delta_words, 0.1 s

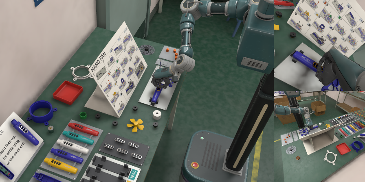R 177 1175 1169, 0 100 0, -94 0 34, 0, tips 18 39 107, 19 52 109, 6 43 74, -10 40 66, -21 39 60. Base. Camera 1963, 4 72 69, 100 -5 0

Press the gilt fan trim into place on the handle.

R down 8 tipaway 0t500502498i501497498m500500497r500500497l501500498 B500500500
